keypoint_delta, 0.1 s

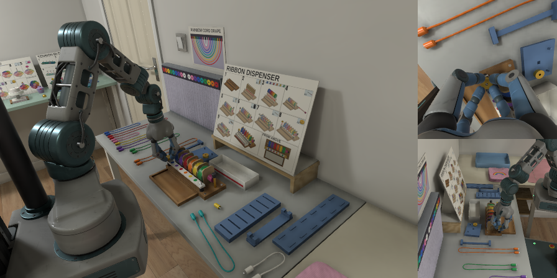R -214 542 927, 10 99 3, 86 -7 -50, 19, tips 0 -20 157, 18 0 157, 0 19 157, -20 0 156. Base. Camera 605, -4 46 89, 100 9 0

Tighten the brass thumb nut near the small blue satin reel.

R500500499516498491482501510t500527484i462500473m500463473r533500478 B500500500
